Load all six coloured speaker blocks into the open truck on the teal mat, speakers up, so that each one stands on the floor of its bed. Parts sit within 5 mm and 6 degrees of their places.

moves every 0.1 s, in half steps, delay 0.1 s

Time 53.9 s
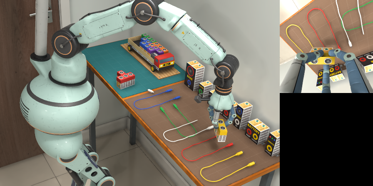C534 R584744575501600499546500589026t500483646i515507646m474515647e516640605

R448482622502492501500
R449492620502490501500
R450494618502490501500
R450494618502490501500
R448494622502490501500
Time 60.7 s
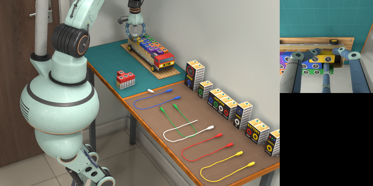C534 R509749755504600500504499600044t500473646i524514646m469518647e479633692

R519456444500528503500
R525464413500540503500
R526474393500550503500
R520480384500554503500
R512484382500556503500
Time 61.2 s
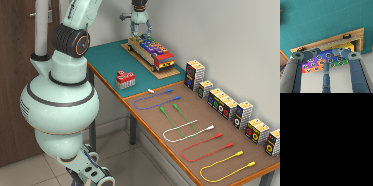C534 R515741728502600501545499589044t500473646i524514646m469518647e479620676

R503488380500558503500
R496492379500556503500
R488496379499556502500
R479502384499556502500
R471514385499558502500
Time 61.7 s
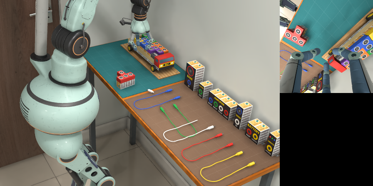C534 R512740696501600501585499553044t500473646i524514646m469518647e474609657

R467528390499556502500
R466542404499550502500
R468552421499542502500
R473552441499532502500
R478544460499520502500
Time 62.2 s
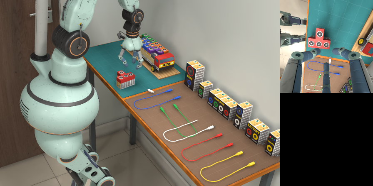C534 R503752674500600501599500516044t500473646i524514646m469518647e475608652

R484532475498512499500
R491520485498508499500
R495510493
R498502499
hold
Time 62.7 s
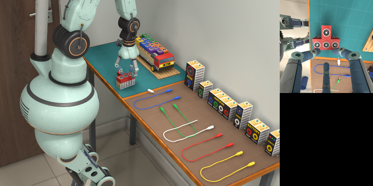C534 R501756671500600500599500511044t500473646i524514646m469518647e478610654

hold
Rt500486500i510506500m509495500
Rt500474502i518510503m508495502
Rt500473502i518511503m509495502
Rt500474499i518511501m510494500
Rt500481498i518510499m510494498
